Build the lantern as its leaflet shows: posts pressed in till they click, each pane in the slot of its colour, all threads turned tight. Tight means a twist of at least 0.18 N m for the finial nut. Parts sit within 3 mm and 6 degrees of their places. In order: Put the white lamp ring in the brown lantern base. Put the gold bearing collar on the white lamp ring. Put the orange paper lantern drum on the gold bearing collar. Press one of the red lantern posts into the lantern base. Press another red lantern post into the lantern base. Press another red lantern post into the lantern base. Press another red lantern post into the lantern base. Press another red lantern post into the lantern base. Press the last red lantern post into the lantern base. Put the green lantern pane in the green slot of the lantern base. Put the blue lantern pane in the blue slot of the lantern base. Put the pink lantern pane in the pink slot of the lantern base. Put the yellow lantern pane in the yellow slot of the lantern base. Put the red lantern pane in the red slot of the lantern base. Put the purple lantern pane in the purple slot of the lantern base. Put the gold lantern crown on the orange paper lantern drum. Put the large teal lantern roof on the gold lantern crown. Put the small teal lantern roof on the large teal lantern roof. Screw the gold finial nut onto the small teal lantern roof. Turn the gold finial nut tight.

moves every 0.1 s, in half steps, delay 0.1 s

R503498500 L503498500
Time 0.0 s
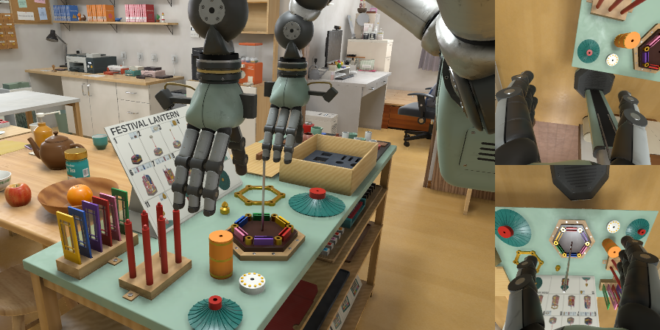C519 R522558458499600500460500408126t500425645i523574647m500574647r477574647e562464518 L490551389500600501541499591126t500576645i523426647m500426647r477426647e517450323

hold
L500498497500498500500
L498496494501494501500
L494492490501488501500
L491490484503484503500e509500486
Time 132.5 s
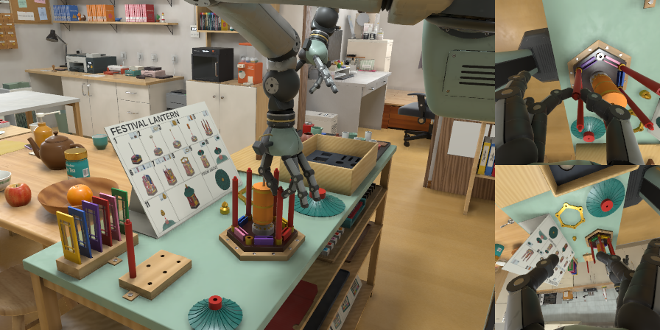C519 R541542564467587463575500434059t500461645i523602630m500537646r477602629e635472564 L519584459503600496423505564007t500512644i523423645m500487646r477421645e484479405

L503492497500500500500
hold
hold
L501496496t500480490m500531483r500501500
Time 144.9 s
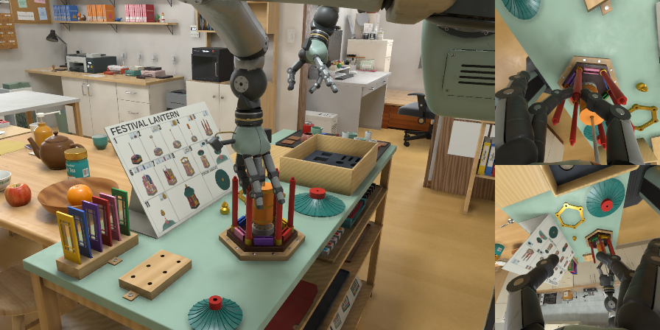C519 R541541564467587463575500434059t500461645i523602630m500537646r477602629e635472564 L502584459503600496450505586009t500513644i523422645m500487646r477411640e482478399

Lt500501500m500500499
Lm500500499
Lt500502500m500498500
Lt500504500m500497500
hold
Li500492496r500495497
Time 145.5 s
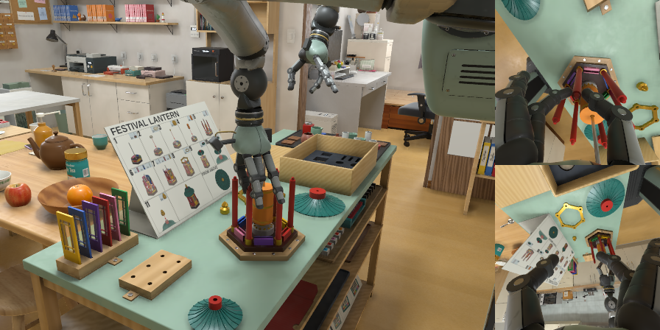C519 R541541564467587463575500434059t500461645i523602630m500537646r477602629e635472564 L502583459503600496450505587015t500516644i523422645m500484646r477411640e482478399

L500496497t500502500i500486492m500499500r500493495
L500490497t500502500i500485491m500499500r500494496
L501480499i500487491r500491492
L500470497t500499501i500487490m500501501r500491492
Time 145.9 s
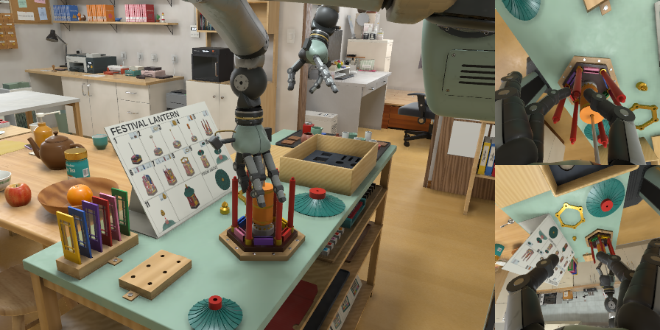C519 R541542564467587463575500434059t500461645i523602630m500537646r477602629e635472564 L502583459503600496450505587019t500519644i523410639m500482646r477406637e482478399

L494460497500502500500m500501500
L482456499500508500500t500494498i500496497m500510497r500497498
L455468503500518500500t500499500i500498498m500501500r500498499
L429488506500528503500t500497499m500503499e506476506
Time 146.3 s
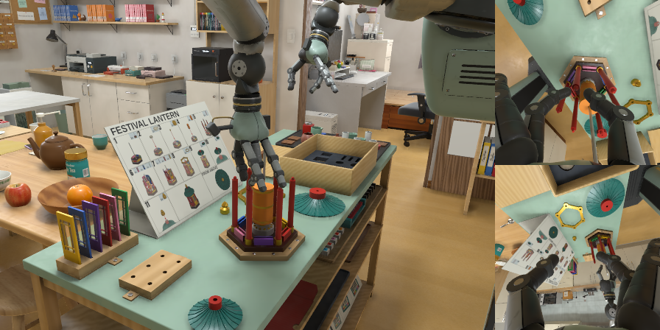C519 R541541564467587463575500434059t500461645i523602630m500537646r477602629e635472564 L500575459503600496453505588017t500518645i523399630m500484646r477398630e482473397

L404498509500538506500t500491497i500503502m500512496r500502502
L391502510500546508500t500500501i500499499m500499501r500500499
L385504510500548511500t500498499i500499500m500503499r500500499
L378502512503550514500t500504502i500498498m500493503r500498498
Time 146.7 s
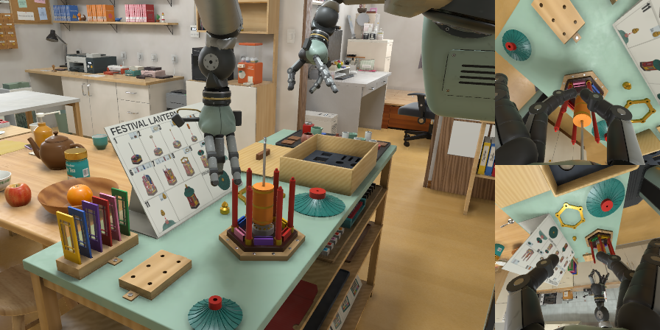C519 R541542564467587463575500434059t500461645i523602630m500537646r477602629e635472564 L480574461498600495478504597003t500512643i523400631m500492644r477399631e483468398

L377500510506550514500r500496496
L377500510506552514500m500496502r500496496
L381498509506550511500e500518511
L390498509506546508500r500496496e497536511
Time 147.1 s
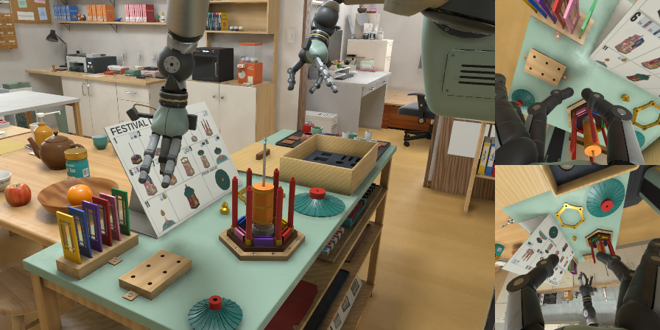C519 R541542564467587463575500434059t500461645i523602630m500537646r477602629e635472564 L457574464489599500511502599011t500515645i523398629m500486646r477401632e484468400

L407504506504538504500r500496496e500540517
L425508504503530503500i500500501e506542528
L453516504501520501500e507542530
L480524500501510501500r500496496e506540520
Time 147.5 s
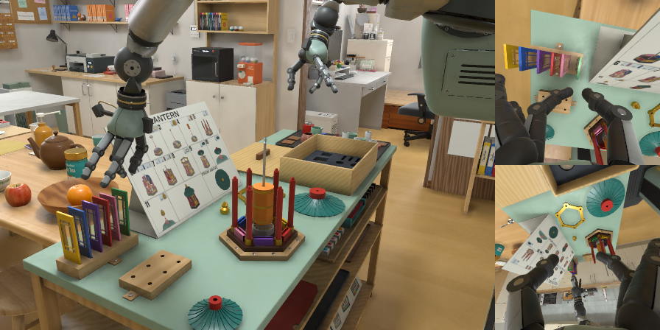C519 R541542564467587463575500434059t500461645i523602630m500537646r477602629e635472564 L431575466485599507544500590013t500516645i523397629m500486647r477401633e484475404

Re493498501 L494518497i500501500e503526511
L500512494
Li500499499r500496496
Li500496496
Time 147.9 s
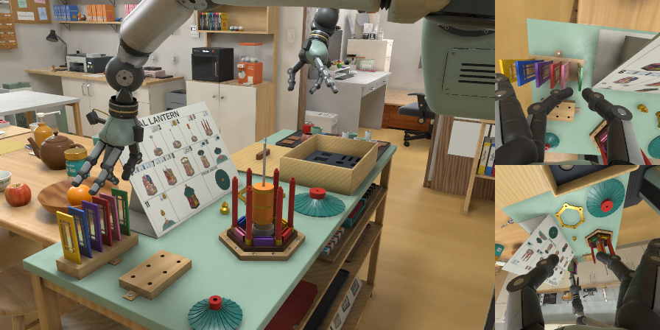C519 R541542564467587463575500434059t500461645i523602630m500537646r477602629e636473564 L429580466485599508548500588013t500516645i523400631m500486647r477402633e484481405

Li500496496
Lr500496496
Li500496497
hold
Li500497497
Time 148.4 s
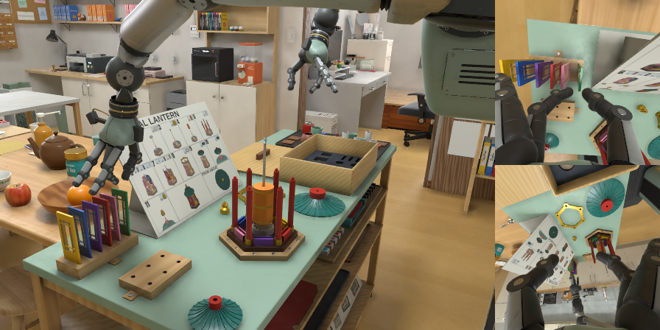C519 R541541564467587463575500434059t500461645i523602630m500537646r477602629e635473564 L428579466485598509548500588013t500516645i523400632m500486647r477402633e484480405

L503498497i500500499r500496496
hold
hold
L503508500500502500500
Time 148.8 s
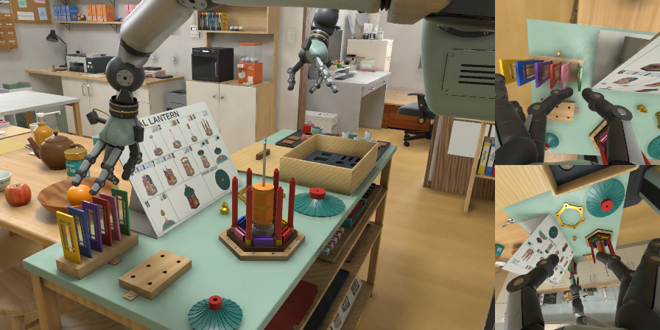C519 R541541564467587463575500434059t500461645i523602630m500537646r477602629e635473564 L429579466485598509548500588013t500516645i523398629m500486647r477402633e484480405

L501520501500504500500i500500501r500496496
L501530504500504500500i500501501
L500532503499504501500i500500501
L503532500
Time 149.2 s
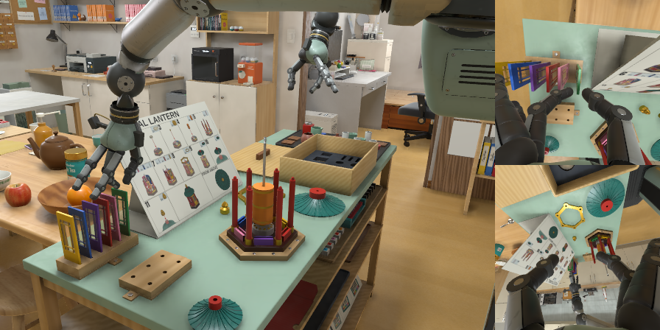C519 R541541564467587463575500434059t500461645i523602630m500537646r477602629e635473564 L428582467485598509549500587013t500516645i523397629m500486647r477402634e485483407

L503524497t500498500m500502500r500495495
L503512497t500495500m500505500
L501502496m500505500
Lt500495500m500505500
